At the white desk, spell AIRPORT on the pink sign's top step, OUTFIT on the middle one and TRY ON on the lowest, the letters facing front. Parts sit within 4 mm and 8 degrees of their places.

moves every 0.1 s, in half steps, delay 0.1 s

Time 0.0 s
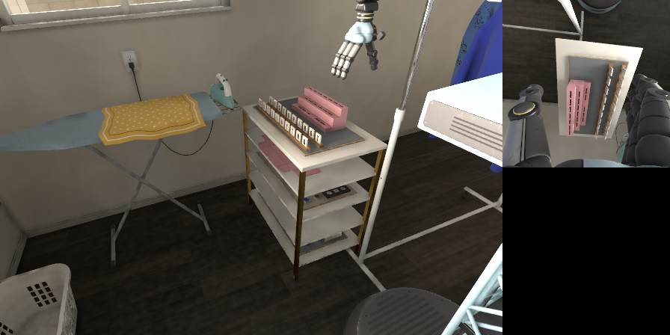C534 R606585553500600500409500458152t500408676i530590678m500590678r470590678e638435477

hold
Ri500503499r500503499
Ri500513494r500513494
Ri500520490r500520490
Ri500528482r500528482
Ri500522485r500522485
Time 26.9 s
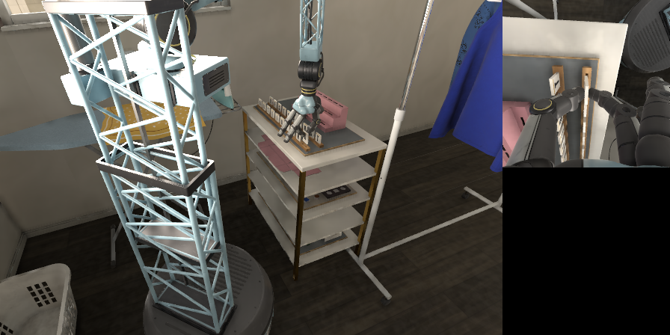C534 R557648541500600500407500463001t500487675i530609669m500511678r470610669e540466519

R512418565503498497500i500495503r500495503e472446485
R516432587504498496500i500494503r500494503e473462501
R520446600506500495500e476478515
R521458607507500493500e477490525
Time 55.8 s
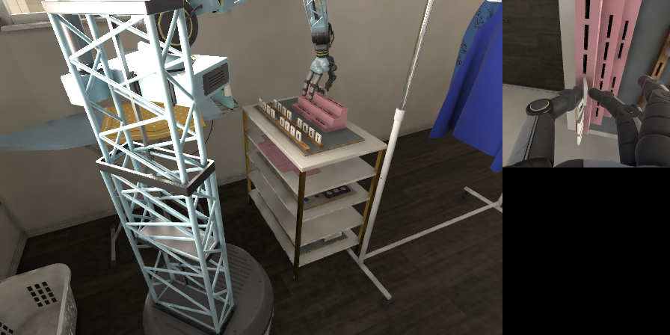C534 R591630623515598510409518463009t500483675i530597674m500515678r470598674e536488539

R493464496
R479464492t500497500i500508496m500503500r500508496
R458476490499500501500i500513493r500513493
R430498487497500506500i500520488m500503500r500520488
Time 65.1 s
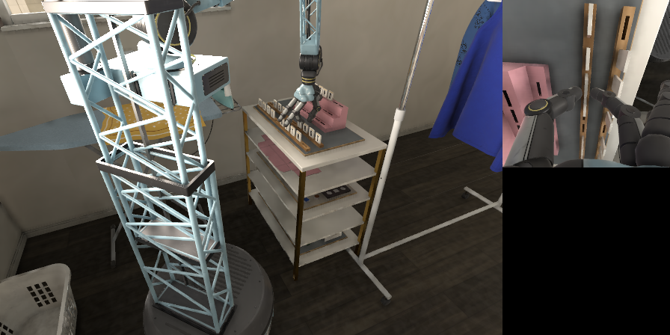C534 R562649574500600500407500462014t500480675i530625657m500518678r470625657e541476527

R499528499t500504500m500496500
R500526500
R500518500t500504500m500496500
R501510501t500504500m500496500
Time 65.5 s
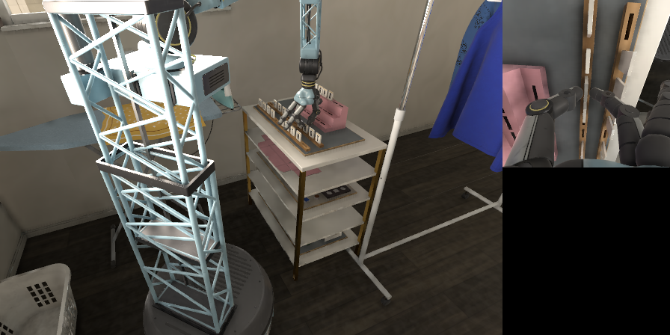C534 R562654574500600500407500462009t500482675i530625657m500515678r470625657e542480529

R500504500t500504500m500496500
Rt500504500m500496500
Rt500500499m500498499
Rt500502499i500497503m500494497r500497503
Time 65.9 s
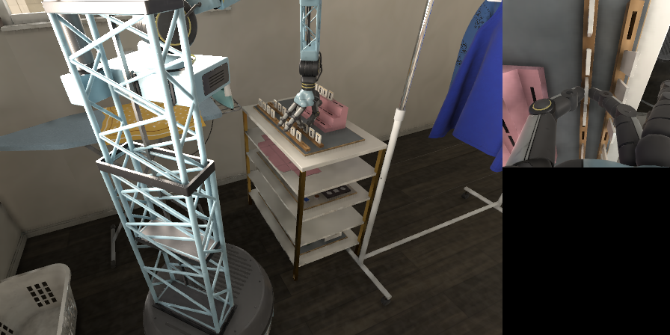C534 R562655574500600500407500462003t500486676i530625657m500512678r470625657e542481529

Rt500505497i500493506m500490495r500493506
Rt500507497i500493506m500489495r500493506
R500498500i500492506m500490496r500492506
R500490500t500506498i500492506r500492506
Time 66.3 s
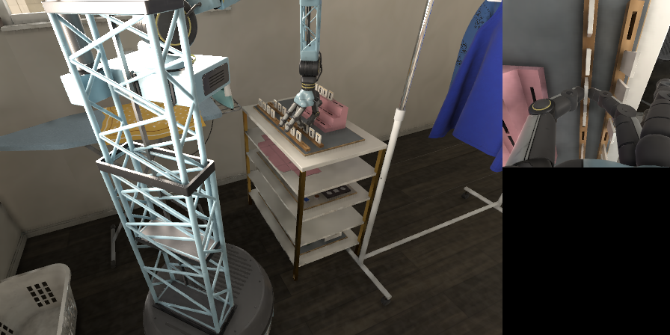C534 R562656574500600500407500462002t500486675i530621660m500511677r470621660e542482529

R500478500i500492506r500492506
R500464500i500492505r500492505
R503452503i500492505r500492505
R519442515501500499500i500492505r500492505
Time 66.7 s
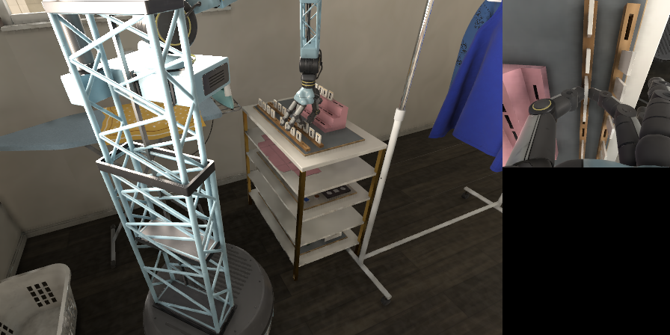C534 R562652574501600500407501462001t500486675i530611668m500511677r470611668e541478528

R540438528504500496500i500492505r500492505
R562438543510500490500i500492504r500493504
R571442549515500486500
R578444553519498482500
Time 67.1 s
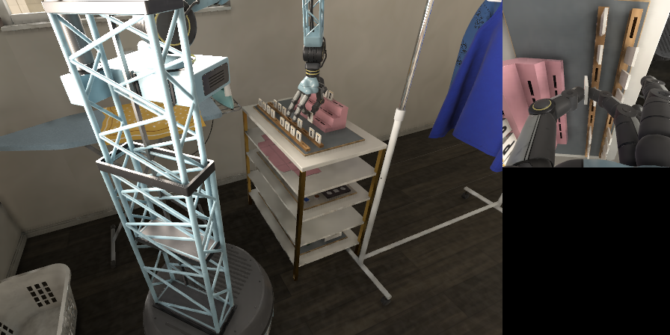C534 R569640579504600503408505462001t500486675i530601674m500511677r470601674e540471524

R579450555519498482500i500496501r500498501
R583454556519498482500
R582460558519498482500
R576472555516498485500
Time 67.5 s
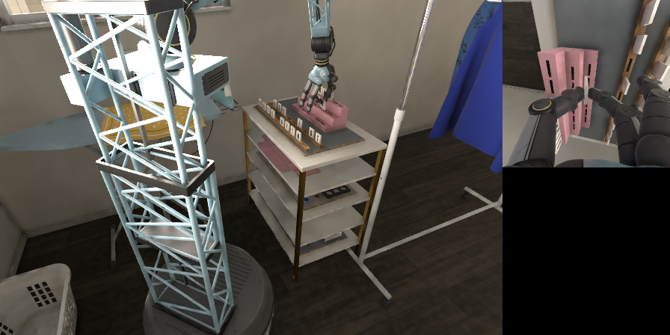C534 R583631589513598514409518463001t500486675i530596675m500511677r470599675e540468522

R566484547510498490500
R549500534506500495500
R529510519
R508510509
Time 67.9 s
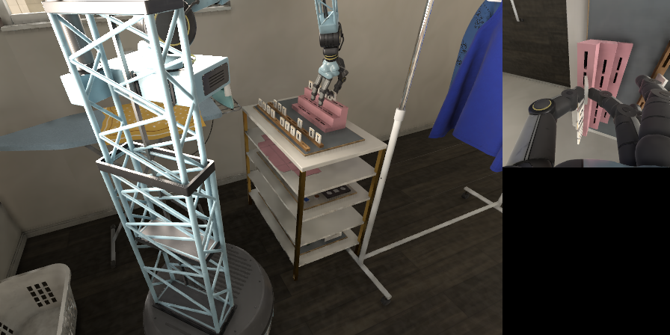C534 R598625600521595523411528463001t500486675i530594676m500511677r470598675e542472521

R500504503
hold
hold
hold
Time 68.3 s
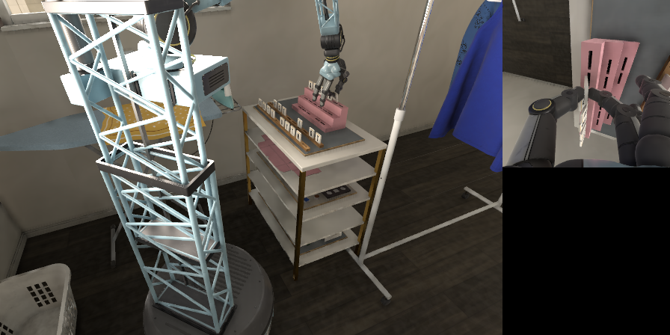C534 R600627601522595524412530464001t500486675i530594676m500511677r470598675e543474522

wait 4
R494504497500500497500
R492508494
R490508495500500497500
R495506494
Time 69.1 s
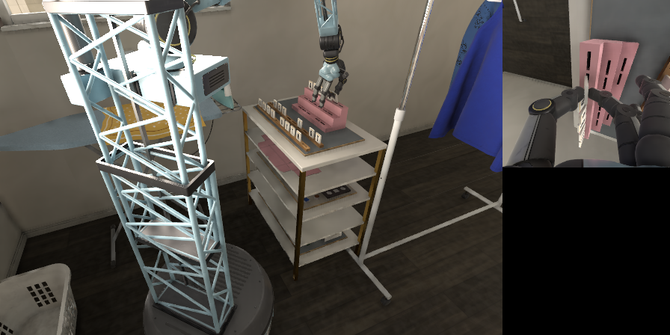C534 R599628601523594524412531464001t500486675i530594676m500511677r470598675e542473524

R499506493499500501500
R506506492496500507500
R511508503484502512500
R514510515474504513500t500504498m500493497
